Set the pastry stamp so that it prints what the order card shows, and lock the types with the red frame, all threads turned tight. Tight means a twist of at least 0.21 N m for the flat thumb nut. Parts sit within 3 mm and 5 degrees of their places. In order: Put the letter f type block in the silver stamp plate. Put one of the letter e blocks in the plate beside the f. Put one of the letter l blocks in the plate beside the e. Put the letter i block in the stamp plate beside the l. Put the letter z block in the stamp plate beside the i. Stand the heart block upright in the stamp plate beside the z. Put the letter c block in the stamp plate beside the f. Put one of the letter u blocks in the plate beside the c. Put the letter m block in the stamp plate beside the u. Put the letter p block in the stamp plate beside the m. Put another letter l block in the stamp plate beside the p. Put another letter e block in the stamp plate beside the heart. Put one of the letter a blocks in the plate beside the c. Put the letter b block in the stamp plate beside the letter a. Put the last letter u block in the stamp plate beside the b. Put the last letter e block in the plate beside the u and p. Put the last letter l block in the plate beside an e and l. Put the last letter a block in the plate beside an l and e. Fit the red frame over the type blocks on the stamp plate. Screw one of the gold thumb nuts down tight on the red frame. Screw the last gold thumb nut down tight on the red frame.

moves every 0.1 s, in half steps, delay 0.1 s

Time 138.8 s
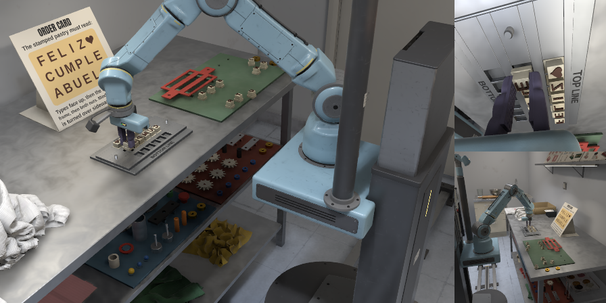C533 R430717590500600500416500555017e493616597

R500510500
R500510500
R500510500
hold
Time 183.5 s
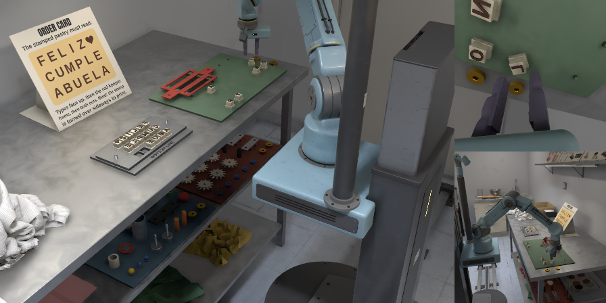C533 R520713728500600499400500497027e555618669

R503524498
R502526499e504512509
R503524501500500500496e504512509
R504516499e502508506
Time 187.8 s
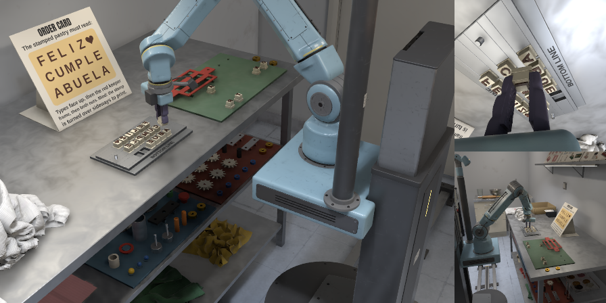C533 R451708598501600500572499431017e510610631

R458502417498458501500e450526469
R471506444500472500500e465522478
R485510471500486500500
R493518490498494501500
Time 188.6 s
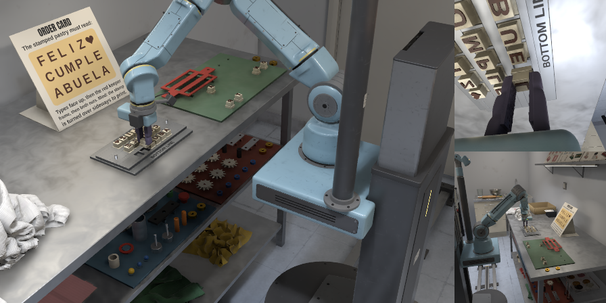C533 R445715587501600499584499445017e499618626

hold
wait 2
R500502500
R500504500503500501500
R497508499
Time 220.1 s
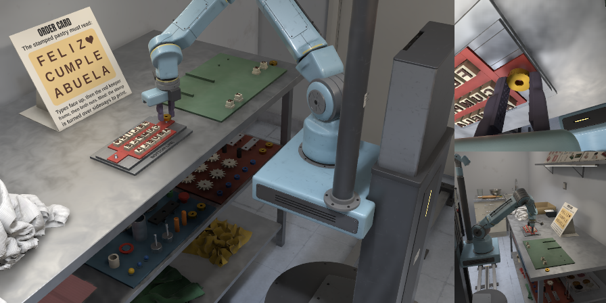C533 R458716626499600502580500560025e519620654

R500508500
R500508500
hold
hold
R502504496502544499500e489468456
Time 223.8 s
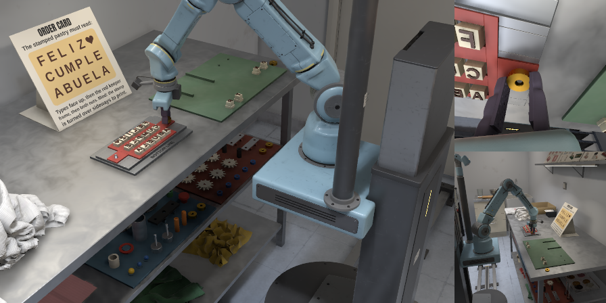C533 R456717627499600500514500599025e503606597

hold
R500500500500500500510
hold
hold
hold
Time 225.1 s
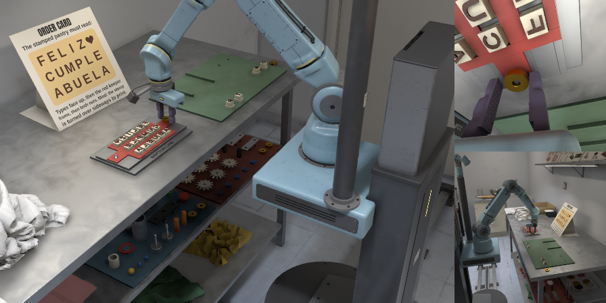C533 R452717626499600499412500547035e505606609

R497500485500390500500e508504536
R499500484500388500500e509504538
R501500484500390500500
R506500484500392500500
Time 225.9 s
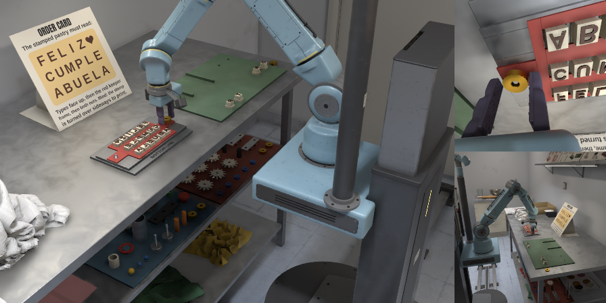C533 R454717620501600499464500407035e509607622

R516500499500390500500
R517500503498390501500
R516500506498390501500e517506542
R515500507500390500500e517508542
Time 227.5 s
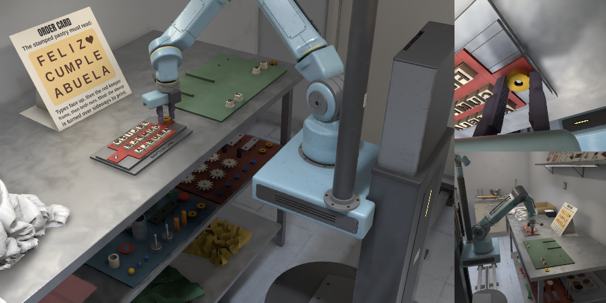C533 R458717626499600501580500560025e518616648

R500500500500502500500
R502500496500532500500e492478467
R503500493500576500500e487462439
R503500491502600499500
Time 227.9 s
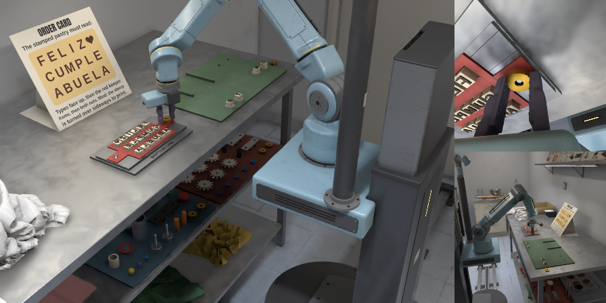C533 R458717625500600501593500536025e516612642

R500500490502604499500
R499500488502608499500
R498500489502610499500
R495500489502610499500
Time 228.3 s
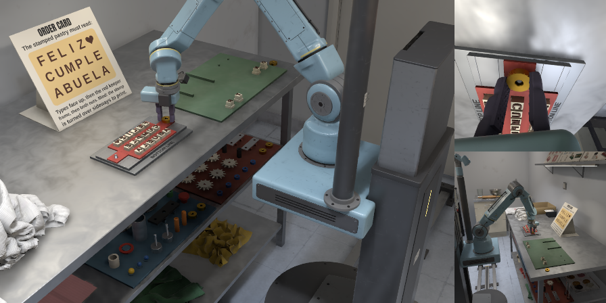C533 R458717622501600501590500457025e514608632

R492500491502612499500
R491500494499612498500
R489500495499610498500
R489500498501612497500
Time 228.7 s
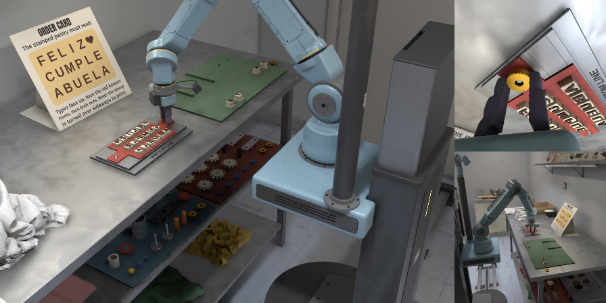C533 R456717621501600500528500404025e510607624

R488500501501612497500
R489500502500610500500
R489500505500612500500
R490500507500610500500
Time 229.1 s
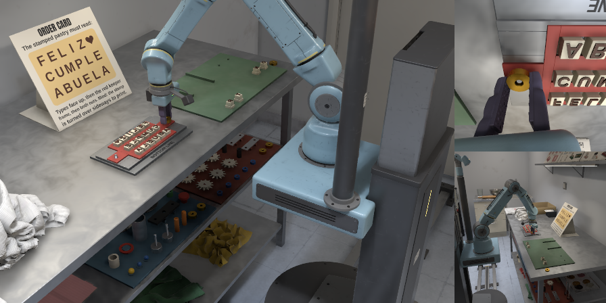C533 R454717621501600499446499416025e508606616

R493500507500610500500
R494500509499610498500e490502475
R495500511499610498500e490502475
R498500511500610500500e491500470
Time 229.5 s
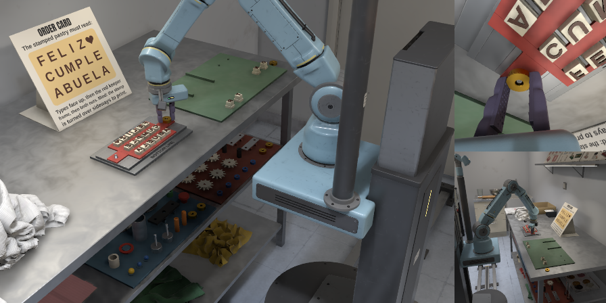C533 R452717623500600498401500484025e505606610

R501500512500610500500e492500467
R502500511499610498500e492502467
R504500509500612500500e492502464
R507500507500612500500
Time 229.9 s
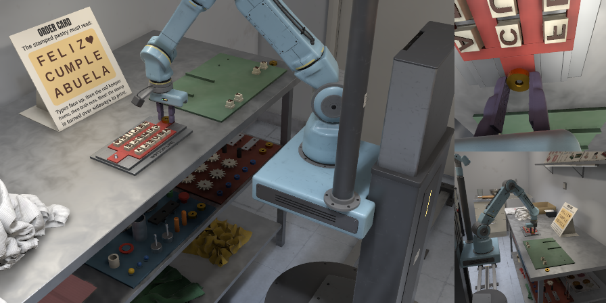C533 R453717626498600499430500571025e504606602

R509500506500612500500
R511500505500610500500
R509500503500610500500
R507498500500586500500
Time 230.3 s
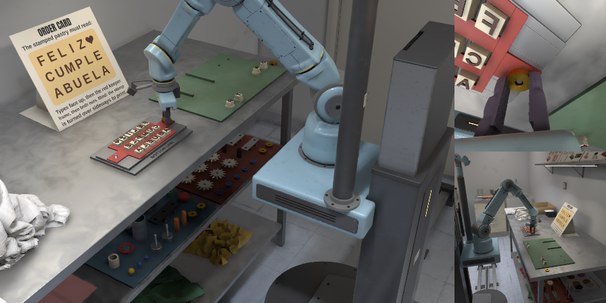C533 R456718627498600500496500600025e502607593

R503498501500540500500
hold
hold
R500500500500500500500
hold
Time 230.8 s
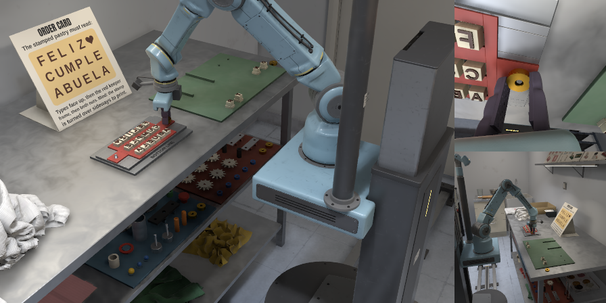C533 R456718627498600501515499599025e501608590

hold
hold
R500500500500498500510
hold
hold
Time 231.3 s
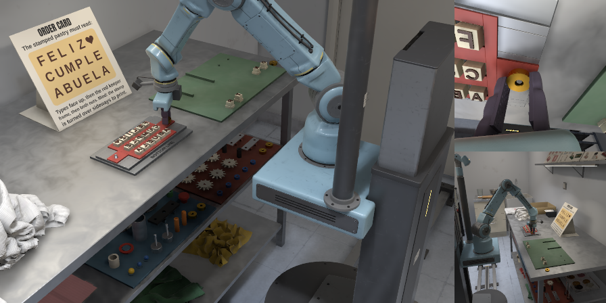C533 R456717627498600501514499599033e501608590

hold
R500500500500498500500
R494500502500462500500
R489500505500418500500
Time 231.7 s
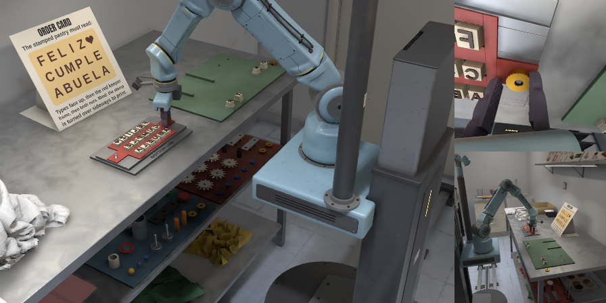C533 R456718627498600501510499600035e501608592

R485500503500394500500
R486500497500388500500
R487500492500390500500
R489500488500390500500
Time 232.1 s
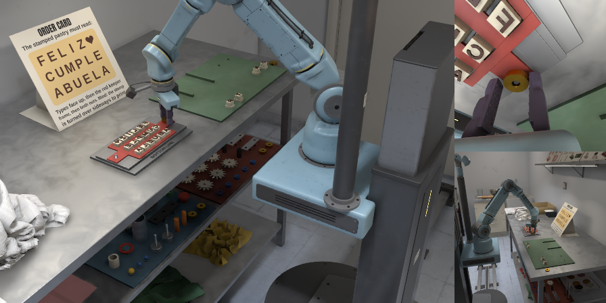C533 R453718627498600499436499577035e503607601

R493500486500390500500
R494500485500390500500
R497500485500390500500
R501500484500388500500
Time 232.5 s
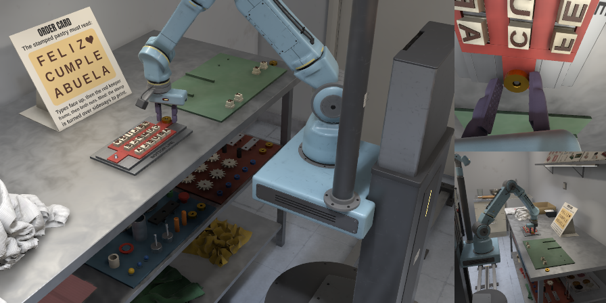C533 R451718623500600498400499493035e504607608

R506500484500388500500
R510500486500390500500
R511500488500390500500
R513500491500390500500
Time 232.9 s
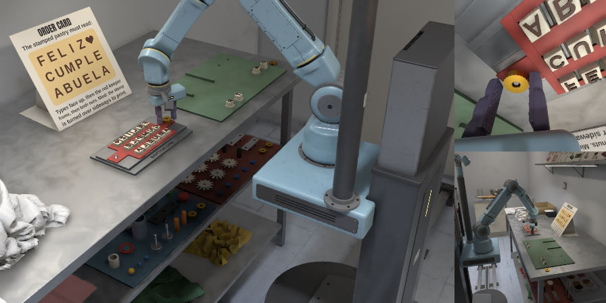C533 R453717620501600499440500420035e507606615

R515500494500390500500
R515500497500390500500e516500537
R514500500500390500500e516502540
R515500504500392500500
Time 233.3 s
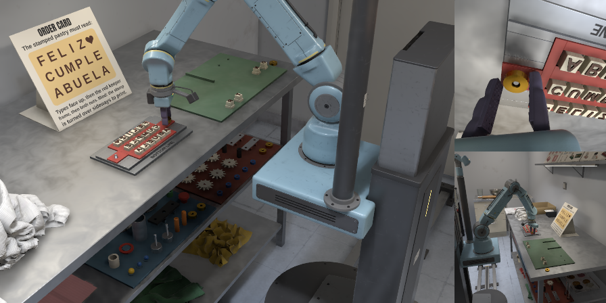C533 R456717620502600500509500400035e510606622

R515500507498390501500
R514500510498388501500
R511500512500390500500
R509500513500390500500
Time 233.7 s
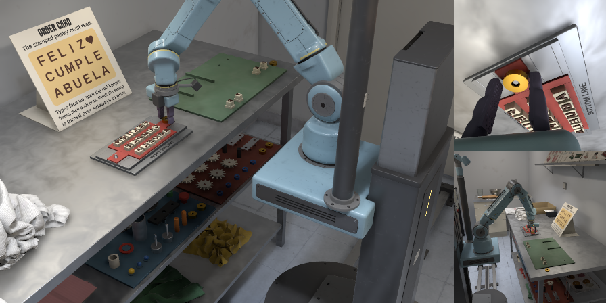C533 R459717621501600501580500441035e513607631

R505500514498390501500
R501500516498392501500
R499502516500396500500
R496502515498398501500
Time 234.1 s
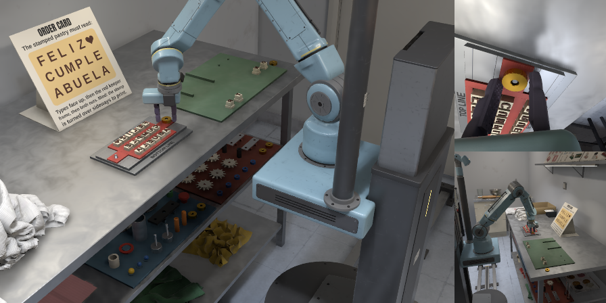C533 R460717624500600502598499519035e516610639

R494500509498422501500
R492500503500462500500
R492500496500490500481
hold
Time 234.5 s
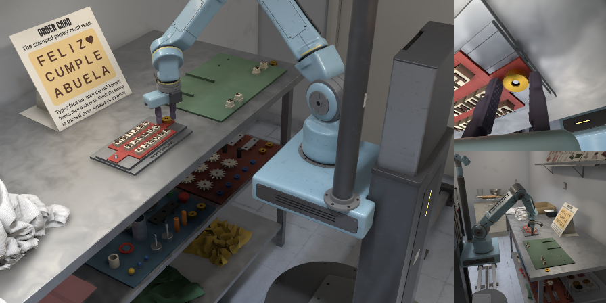C533 R458717626499600502580499561035e516613643

hold
hold
hold
hold
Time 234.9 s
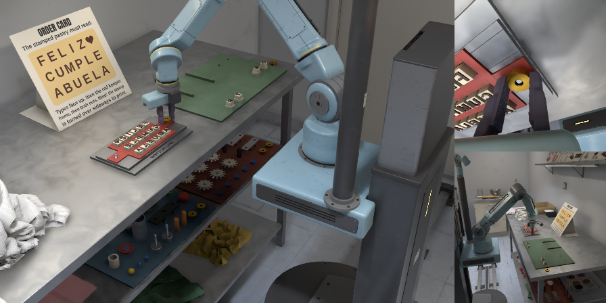C533 R458717626499600501580500560025e516613643

R503500498500524500500
R505500494500568500500
R505500489502598499500
R502500489502606499500
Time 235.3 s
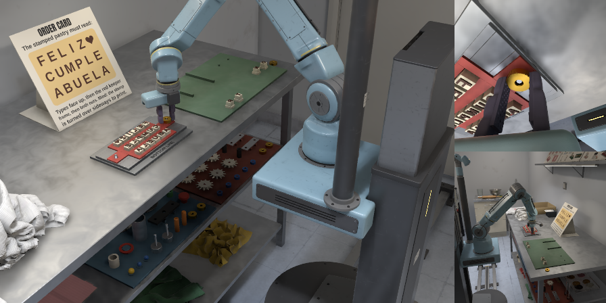C533 R458717625499600501595500532025e515610638

R502500489500608500500e490488468
R499500488499608498500
R498500489501610497500
R494500492501612497500
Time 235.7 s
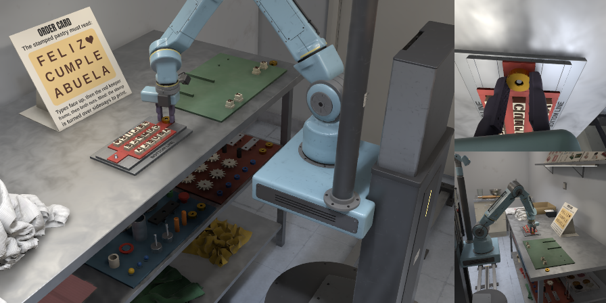C533 R458717622500600501582500443025e513608630

R493500493501612497500
R491500494501614497500
R491500497499612498500
R492500498499610498500
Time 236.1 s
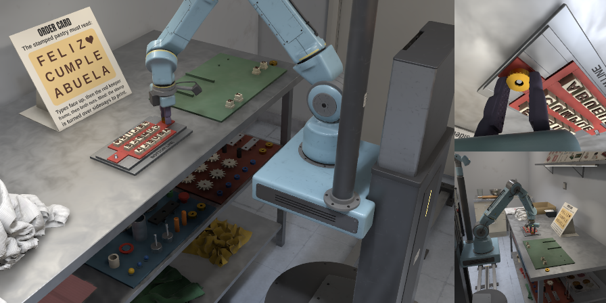C533 R456718621501600500511500401025e510606622

R491500501501612497500
R492500503501610497500
R492500506499612498500
R495500506499610498500
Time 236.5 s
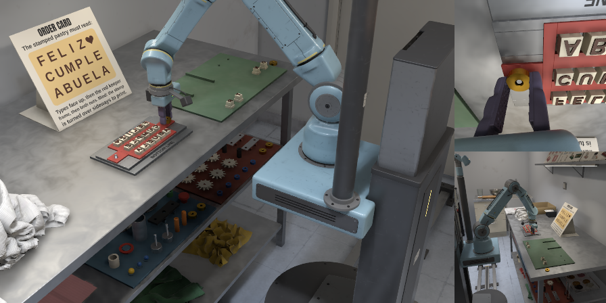C533 R453718622501600499434500425025e507606615

R496500508499612498500e492502474
R497500509499612498500e492502474
R500500510499612498500e491500470
R502500511500612500500e492500467
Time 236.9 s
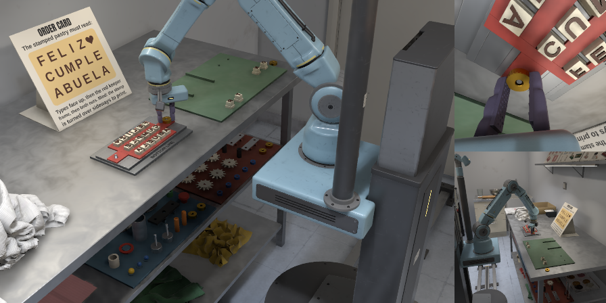C533 R452718624499600498400499500025e505606608

R504500509499612498500
R506500508499610498500
R507500507499610498500
R509500506499610498500
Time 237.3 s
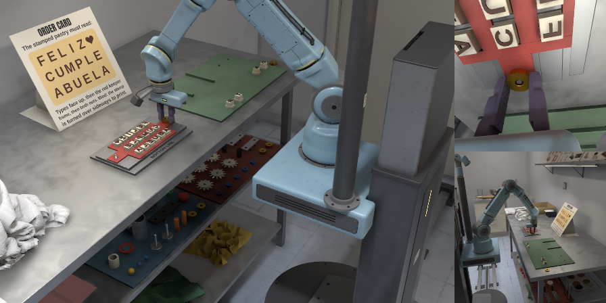C533 R453718626498600499427500568025e503607600

R511500505500610500500
R511500502500612500500
R510500500500594500500
R504500499500550500500
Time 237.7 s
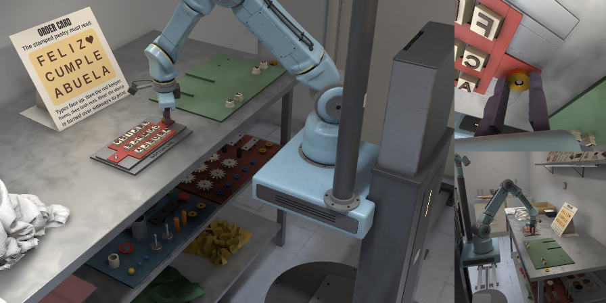C533 R456718627498600500508500600025e501608591

hold
hold
R500500500500500500510
hold
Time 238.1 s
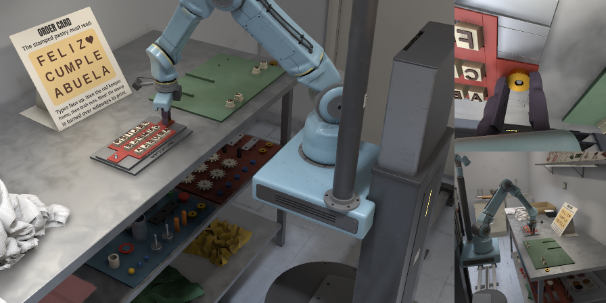C533 R456718627498600501514500599025e501608590

hold
hold
R500500500500496500500
R494500502500462500500
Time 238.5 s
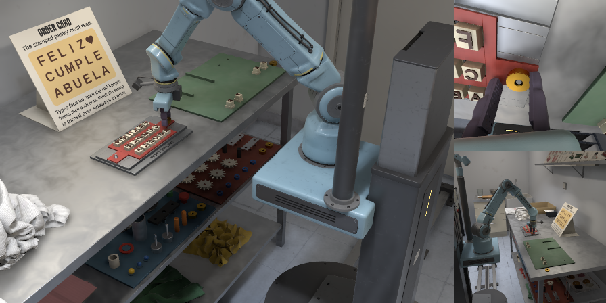C533 R456718627498600501514500599035e501608590

R489500505500418500500
R487500502500394500500e509494552
R486500497500388500500
R487500492500388500500
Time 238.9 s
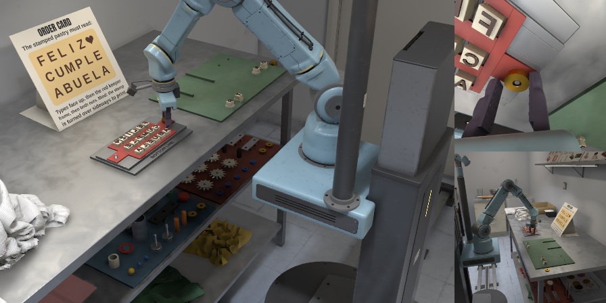C533 R454718627498600499445500584035e503607600

R489500488500388500500
R491498487500390500500
R495500486500390500500
R499500484500390500500
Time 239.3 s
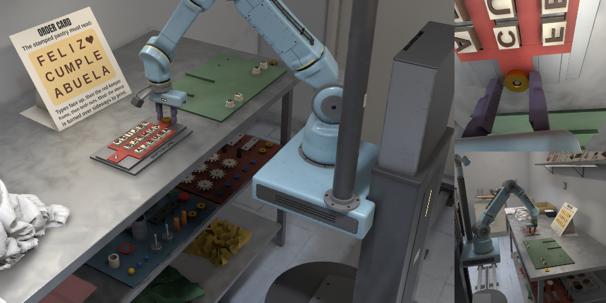C533 R452718624499600498401500514035e504607607

R501500484500388500500
R504500485500388500500
R507502485500390500500
R511500488500390500500
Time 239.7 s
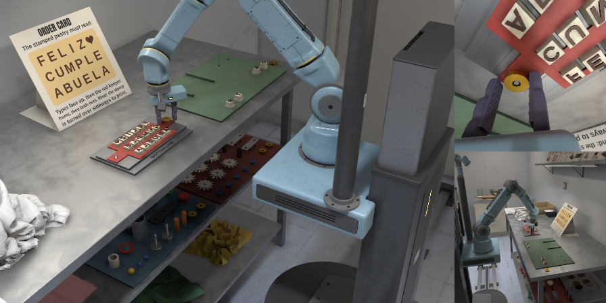C533 R452718621501600499424500435035e506607613

R513500491500390500500
R515500494500388500500
R517500496500390500500
R516500499498390501500e517502542
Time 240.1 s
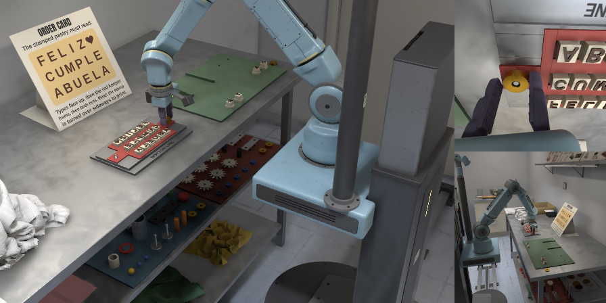C533 R456718620502600500498500400035e509606620

R517500503498390501500
R516500509500388500500
R511500509500390500500
R511502512498390501500
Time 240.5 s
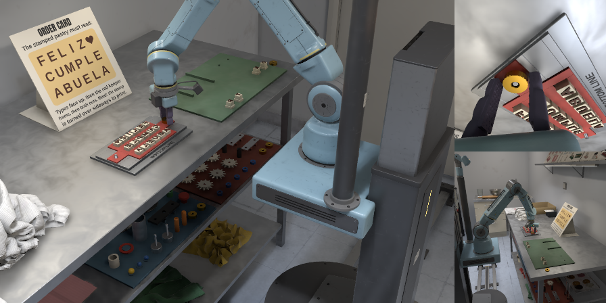C533 R458718621502600501566500425035e512607629

R509502513498388501500
R505500514501390502500
R501500516501394502500
R499500516500398500500
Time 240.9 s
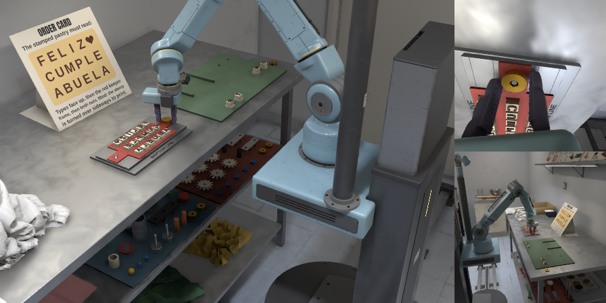C533 R460718623500600502600500499035e516610637

R496500515497396499500
R494500509497420499500e508524543
R492500503500464500500e503516525
R493500497500492500481
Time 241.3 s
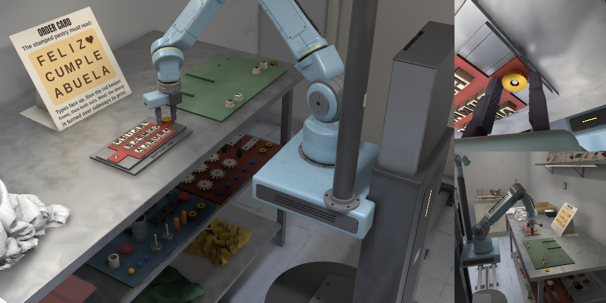C533 R459718626499600501580500560035e517614645

R497500495500500500500
R500500500
hold
hold
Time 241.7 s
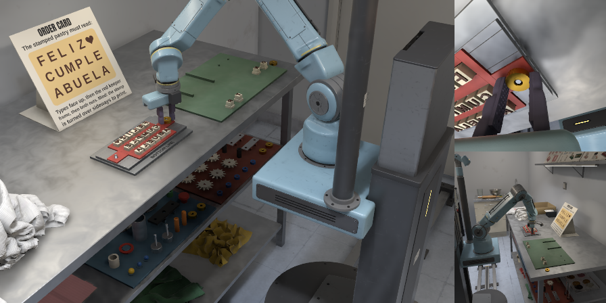C533 R458718626499600501580500560026e517614644

hold
R502500499500524500500
R504500495500564500500
R504500492502592499500
